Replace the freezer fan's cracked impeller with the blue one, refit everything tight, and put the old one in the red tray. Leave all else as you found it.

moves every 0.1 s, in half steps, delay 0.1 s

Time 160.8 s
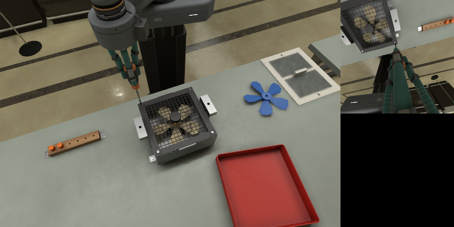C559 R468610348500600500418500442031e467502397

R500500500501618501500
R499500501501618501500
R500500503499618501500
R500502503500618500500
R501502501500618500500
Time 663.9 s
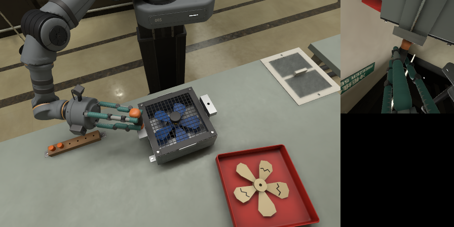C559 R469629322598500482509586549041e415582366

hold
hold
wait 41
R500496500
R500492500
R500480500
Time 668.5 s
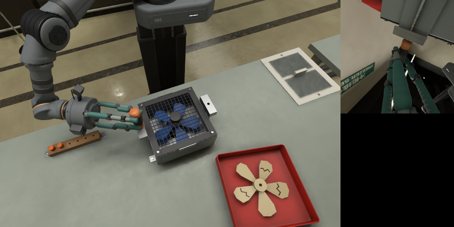C559 R469628321598500482509586549040e415581366

R501468501
R501454501
R500442500
R500436500
R499440501
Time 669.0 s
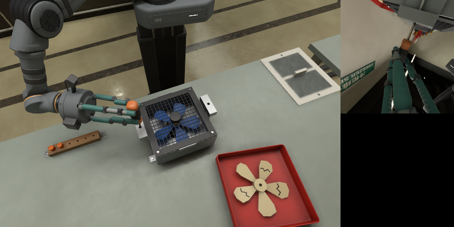C559 R469616322598501481509586549040e415569367

R500456500
R500472500
R500488500
R500496500
hold
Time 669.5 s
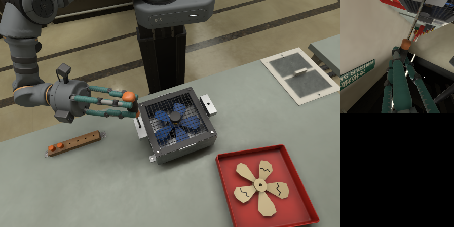C559 R469609322598500482509587549040e415564368

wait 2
R500486500
R500470500499500501500
R499456499493500507500
R496452499486498517500
R493468499475496529500e511440527
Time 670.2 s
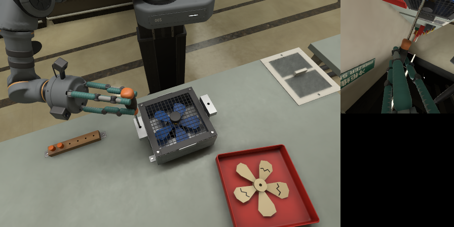C559 R469602321598504482505588546040e417554370

R490492496467494540500e513444527
R489514495461490546500e516454521
R487530493460486550500
R487540493460482550500
R487546493463480550500
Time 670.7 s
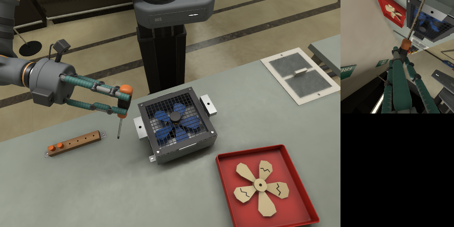C559 R466604320592537484465593515040e421542375

R486548495464476549500
R486548495466472550500
R486546495469468550500
R486542495471466550500
R486538495474464547500
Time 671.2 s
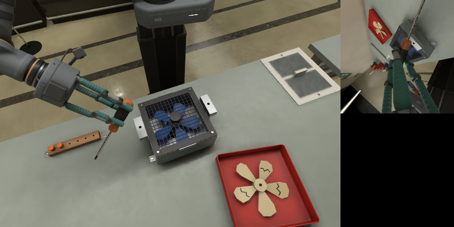C559 R462617319570570488429566474040e430535376

R484536496477460547500
R484536496480458547500
R486534495483456547500
R486532495488454547500
R483532495491454547500e549498483
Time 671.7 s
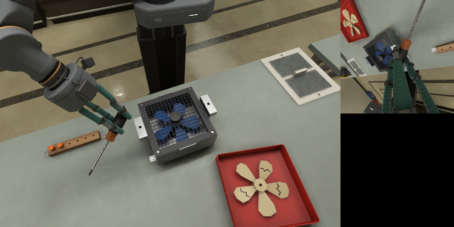C559 R458626318538592493427525436040e441531373

R483538495494454544500e546510483
R484546496500454541500e546518475
R489562497501462534500
R491580497502472524500
R496592499500486514500
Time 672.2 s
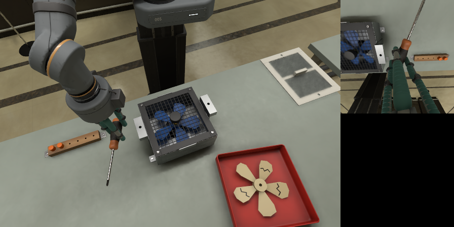C559 R454640316504600500454502411040e452537366

R497596500500496506500
R499592501
R499580501
R500560500
R500542500
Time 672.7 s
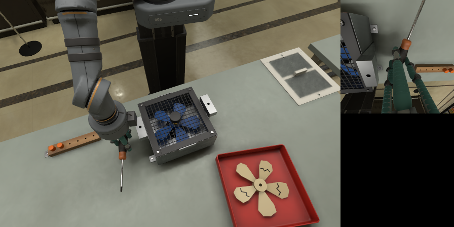C559 R454663316500600501457501410040e453551359

R500526500
R500514500
hold
hold
R500500500
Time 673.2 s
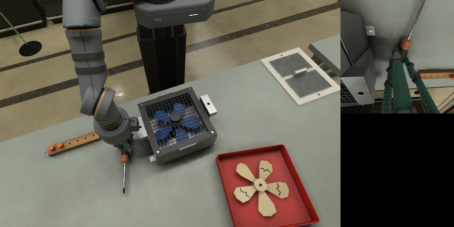C559 R454668316500600500457500410040e453554359

hold
R500500500
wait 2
R500498500500500500524
hold
R500500500
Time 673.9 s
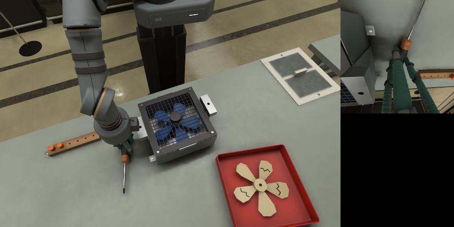C559 R454668316500600500457500410043e453554358

hold
hold
hold
hold
hold
R500484500
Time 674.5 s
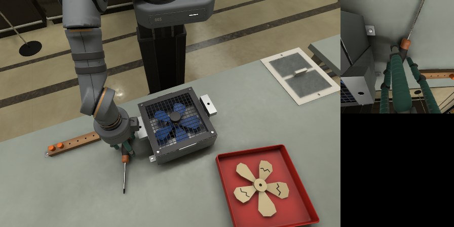C559 R454669316500600500457500410064e453554359

R499464499
R497434500e496460524
R497410500
R496392499
R496390499
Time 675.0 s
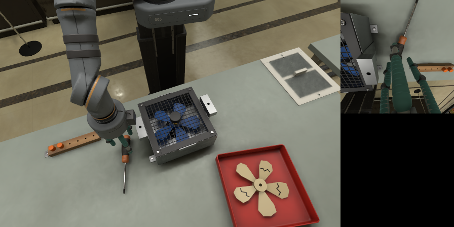C559 R453653316500600500457500410064e452542364

R497392497
R499400499
R499424501
R497452500
R499478499
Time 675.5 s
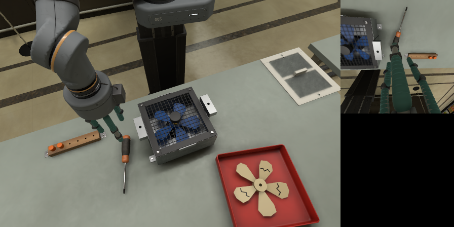C559 R452628316500600500457500410064e452529370

hold
hold
hold
R503500500
R506502497
R511502494500502500500
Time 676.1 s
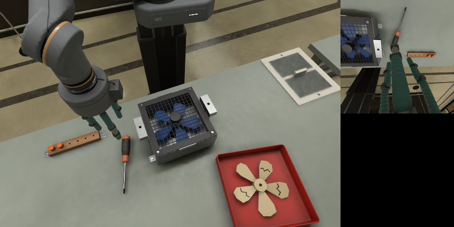C559 R453626316500600500457500410064e453528369

R520502488500504500500
R527504484500506500500
R535506481500508500500
R543508478500508500500
R553506473499510501500e536502474
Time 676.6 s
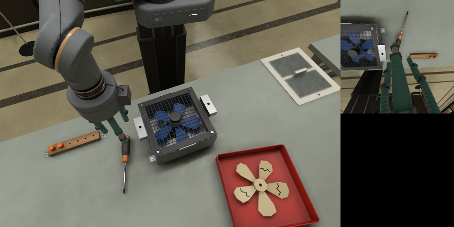C559 R459627312500600501453501412064e457530365

R563508472500512500500e542500468
R573510470500514500500e547504468
R580510471500516500500e553504468
R590510472500516500500e560504469
R600512474499518501500e569508469
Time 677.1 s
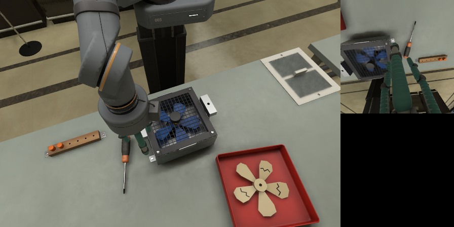C559 R478629304500600501442501419064e471532356

R608514476497518500500e573512470
R617514482499520499500e579508473
R624514489499520499500e587506475
R633514494500522500500e596506481
R639516503500522500500e600510485
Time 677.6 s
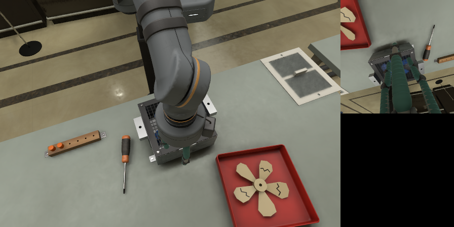C559 R509633299500600501428500431064e493534348

R642516511497522500500e603510493
R645516519497524500500e608510500
R648516531499524499500e610510506
R649516540499524499500e613508514
R650518552500524500500e614510526
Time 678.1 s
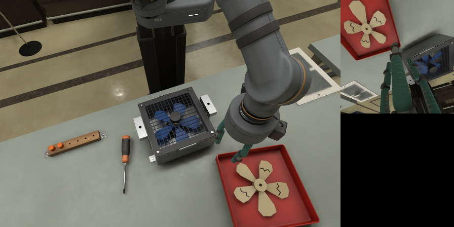C559 R548638304500600501414500448064e523537348

R647518560499524499500e611512531
R643516570499524499500e610508541
R638516579499524499500e607508550
R631516589500524500500e602510556
R625516595497524500500e596510564
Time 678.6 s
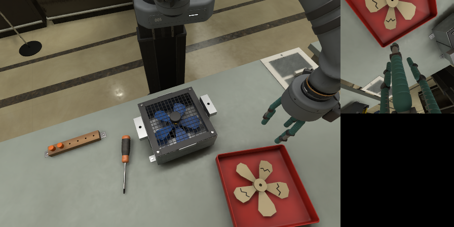C559 R586642322500600501405500469064e552541360

R615516599499524499500e589508569
R606516604499522499500e584510572
R596514605500522500500e574508573
R586514607500520500500e568508576
R576514606499520499500e561508575
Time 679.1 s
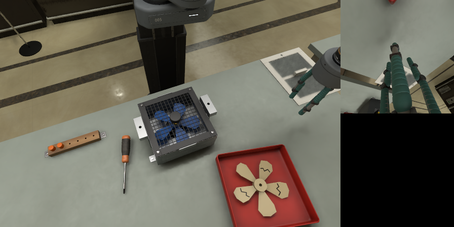C559 R615647349499600500400499490064e574544379

R567514603499518499500e554508574
R559512598501516499500e545506571
R552510594501516499500e540506568
R543510588500514500500e533506564
R536510581499512499500e528506560
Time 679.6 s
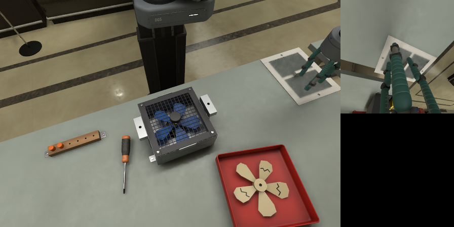C559 R631650376500600500400500507064e586546398

R529508571499512499500e522504552
R523506563500510500500e518504548
R518506553500508500500
R514506544500506500500
R509504534500504500500
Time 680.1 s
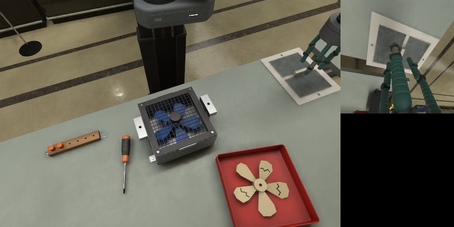C559 R638652393500600500401500516064e591547410

R506502520501504499500
R503502511
R500500503
hold
hold
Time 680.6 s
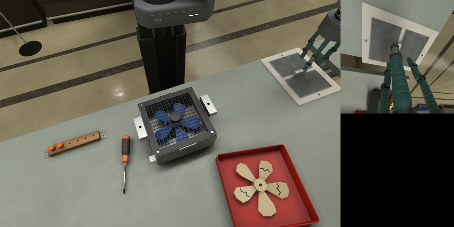C559 R639652397500600500402500519064e591547412

hold
hold
hold
R501500499
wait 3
R499508499499500501486
R499516499
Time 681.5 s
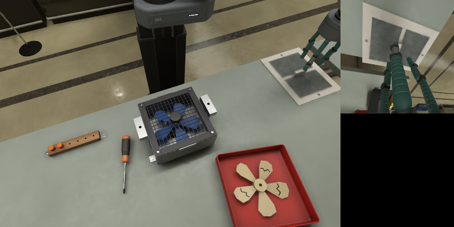C559 R639653397500600500402500519062e592547411

R499520501
R500516500
R500510500
hold
hold
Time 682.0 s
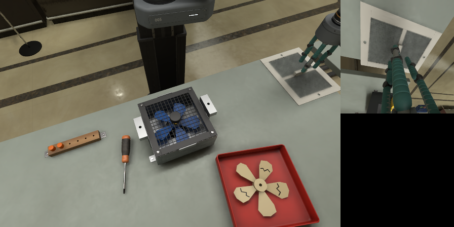C559 R639656397500600500402500519050e592550411

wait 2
R499506501
R499514501
R500526500
R503534500501498499500
R501538501
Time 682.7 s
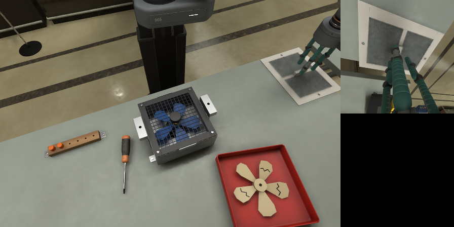C559 R639662397500600500402500518050e593553411

R500534500
R500526500
R500516500
R500508500
hold
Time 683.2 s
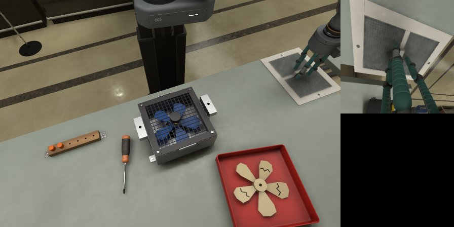C559 R639668397500600500402500518050e594557410

R500500500
hold
R500500500500500500462
hold
hold
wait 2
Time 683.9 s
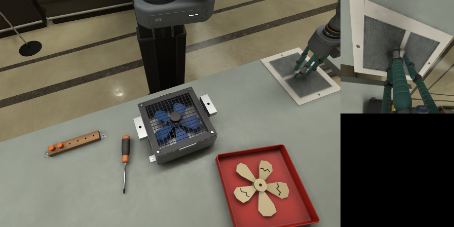C559 R639668397500600500402500518035e594557410

hold
hold
hold
hold
hold
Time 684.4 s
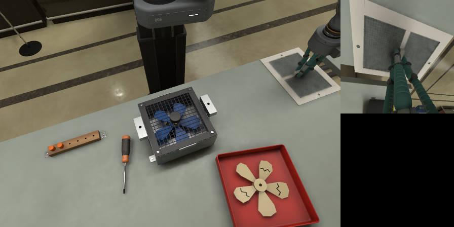C559 R639668397500600500402500518022e594557410

hold
hold
R499490499
R494480497500498500500
R476466488500492500500
R451456478500484500500
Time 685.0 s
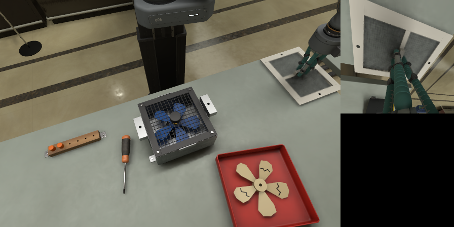C559 R638665397500600500401500516022e593553410

R426450465501476501500
R404450455500470503500
R394454451500468503500
R391454452500466503500e438430469
R393456453500466503500
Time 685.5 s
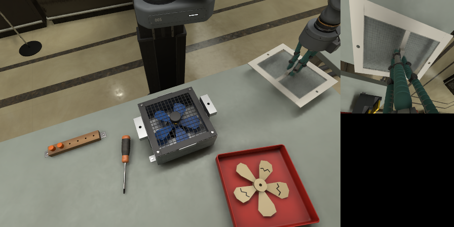C559 R616652386501600500400501491022e579531401

R394456454500466503500
R393456450500466503500
R393456447500466503500
R393458450500466503500
R391460452502466504500
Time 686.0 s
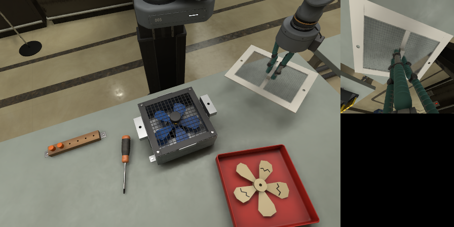C559 R587640373501600499408501460022e558516393

R391468449500464503500
R390476447500464503500
R387486447500464503500
R386492446500464503500
R386496446500464503500
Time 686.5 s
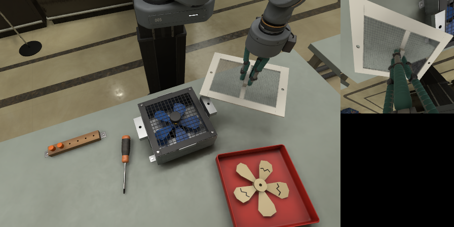C559 R558634360501600500426500432022e536509384

R387496447500464503500
R387498447499462501500
R387496447500462500500
R386496449501464501500
R387496447500464503500
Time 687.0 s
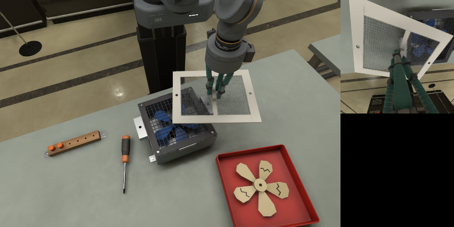C559 R527633346501600500454500411022e514508373

R391498449499466501500
R400498454499468501500
R424498466499476501500
R453498477499484501500
R479498491499492501500
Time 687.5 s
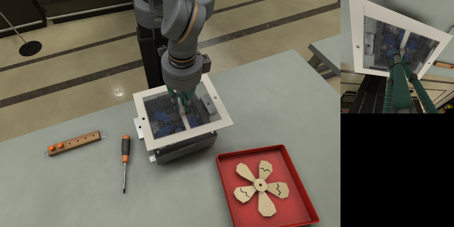C559 R502632335501600500479500402022e497509367

hold
hold
hold
hold
R501504499
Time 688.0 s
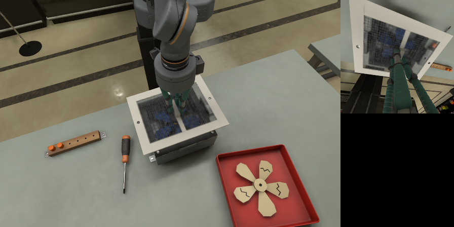C559 R500632334500600499481499402022e497509367

R501512499
R500520500
R500524500
R499524501
R500520500
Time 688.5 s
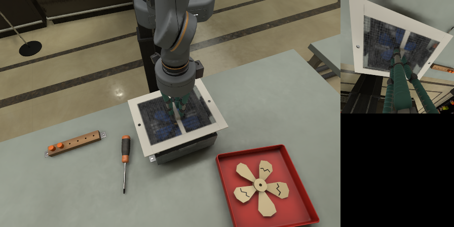C559 R500638334500600500481500402022e498512363

R500512500
R500506500
hold
hold
hold
R501502501500500500523
